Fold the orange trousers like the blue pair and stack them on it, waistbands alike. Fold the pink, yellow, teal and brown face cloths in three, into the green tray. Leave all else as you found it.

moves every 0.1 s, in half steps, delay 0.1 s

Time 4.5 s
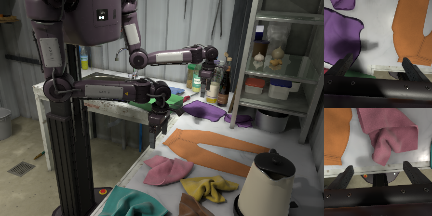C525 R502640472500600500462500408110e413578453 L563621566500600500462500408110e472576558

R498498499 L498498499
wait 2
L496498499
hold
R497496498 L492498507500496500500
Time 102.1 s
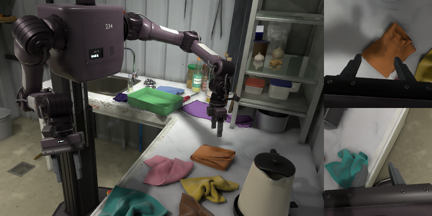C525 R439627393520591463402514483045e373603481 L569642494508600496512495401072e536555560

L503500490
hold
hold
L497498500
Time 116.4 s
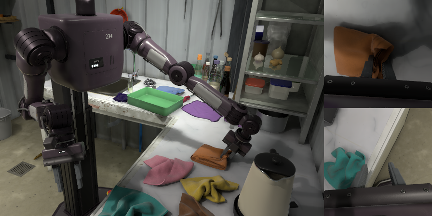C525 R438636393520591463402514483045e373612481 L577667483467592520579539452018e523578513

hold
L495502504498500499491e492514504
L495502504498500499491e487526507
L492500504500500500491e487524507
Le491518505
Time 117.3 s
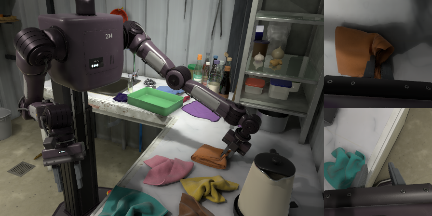C525 R438636393520591463402514483045e373612481 L576666483467592519579538452011e520584514

L495506504500500500494e501500498
L496506502501500498494e503498500
Le500498500
hold
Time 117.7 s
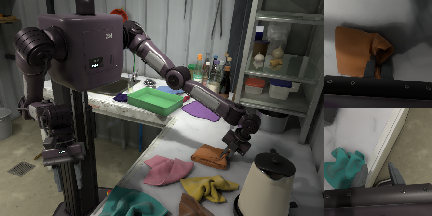C525 R438636393520591463402514483045e373612481 L576666483467592520579538452011e520584514

hold
L496496502497502498500
L494486505495502494500
L491480505495500491500
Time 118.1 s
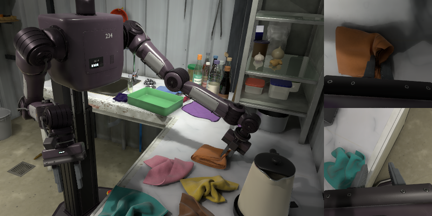C525 R438636393520591463402514483045e373612481 L576665483470593518579536451011e516591517

L491474505495498491500
L489472504495500491500
L489474504493500489500
L491476505491500488500
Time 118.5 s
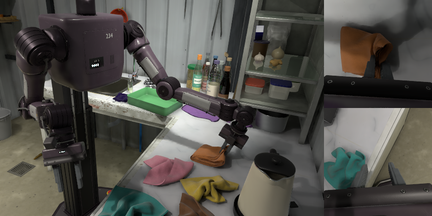C525 R438636393520591463402514483045e373612481 L574660484477596514582527450010e508601521

L489476507493500487500
L489474507493500487500
L489476507493500489500
L492484504495500494500
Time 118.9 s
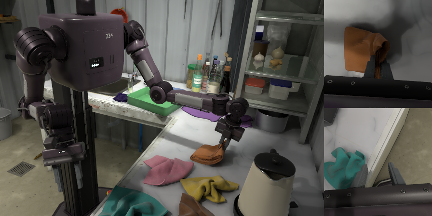C525 R438636393520591463402514483045e373612481 L573654485486599508584516449010e501607526

hold
hold
hold
hold
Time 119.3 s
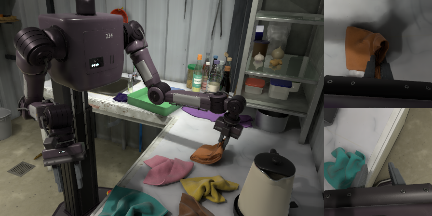C525 R438636393520591463402514483045e373612481 L572654485487599507584515448010e501608526

L499498502
hold
L500500503
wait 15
L497496500
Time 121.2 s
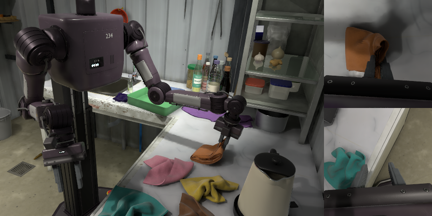C525 R438636393520591463402514483045e373612481 L573654486487599507584515448010e501608526

L491490505498500493500
L481484511494500488500
L477480513491500488500
L479478514491500488500
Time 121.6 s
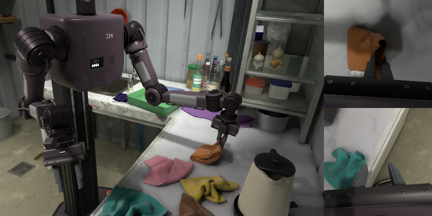C525 R438636393520591463402514483045e373612481 L570651487494600503585507448010e495612529

L482480514493500487500
L483482512493500487500
L487488507
hold
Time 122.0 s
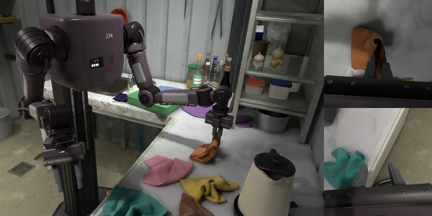C525 R438636393520591463402514483045e373612481 L566648490502600498585497448010e488615533

hold
hold
hold
R497490500e502494497 L499490502e501492496
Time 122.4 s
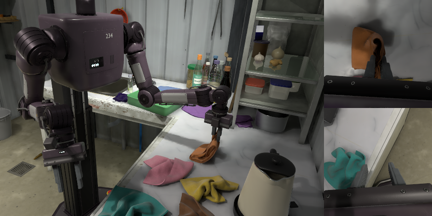C525 R438636393520591463402514483045e373612481 L566648489502600499585498448010e488615533

R497478500e502482497 L499476502e501478496
R499464502e501468496 L500462500e501466498
R499454502e501462496 L497454500e502458497
R499448502e504462495 L497448500e502456497
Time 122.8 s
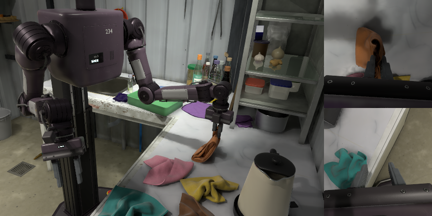C525 R438628393520591463402514483045e373606481 L566640490502600499585498448010e488609533

R497452500e505462496 L499450502e504458498
R497456500e502462497 L499456502e503458500
R499460502e498460496 L499460502e501458498
R499460502e498460496 L497458500e501458498
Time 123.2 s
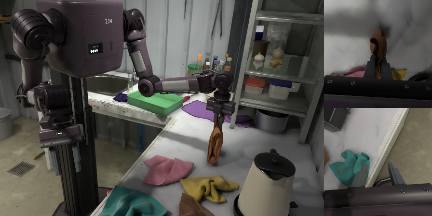C525 R438618393520591463402514483045e374597480 L566630490502600499585498448010e489599533

R497460500e500460497 L497458500e503458500
R497458500e501460496 L497458500e503458500
R499458502e501460496 L499458502e501458498
R499462502e498460496 L499462502e501458498
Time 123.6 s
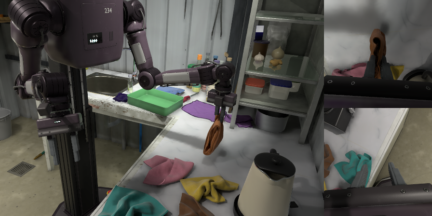C525 R438609393520591463402514483045e374587481 L566621490502600499585498448010e489590533

R497474500e494460498 L499472502e500462500
hold
hold
R499498502 L498498499
